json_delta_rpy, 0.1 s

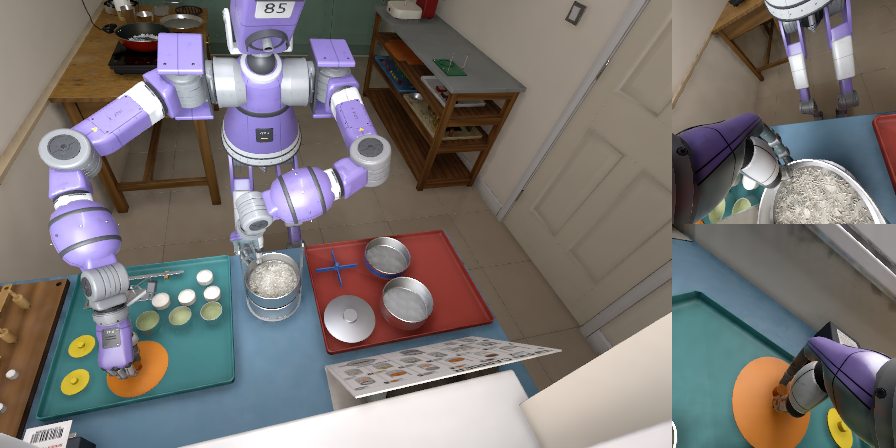R 607 -355 25, 0 0 -100, 100 0 0, 6, tips 15 32 125, 15 62 126, 7 43 74, -10 40 66. L 407 -59 111, 29 16 -94, 81 48 33, 0, tips 15 -40 124, 22 -53 125, 2 -53 124, -13 -50 122. Base. Camera 990 -51 879, -65 22 -73, 22 97 10

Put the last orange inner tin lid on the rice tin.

{"right": {"grip": 0.00, "thumb": {"thumb_x": 0.5, "thumb_y": 1.9, "thumb_z": -1.8}, "index": {"index_x": 1.3, "index_y": -5.1, "index_z": -1.7}}, "left": {"position": {"x": 0.0, "y": 0.1, "z": -2.5}, "thumb": {"thumb_x": -1.4, "thumb_y": 3.5, "thumb_z": 3.0}, "index": {"index_x": 0.0, "index_y": -1.7, "index_z": 1.0}}}
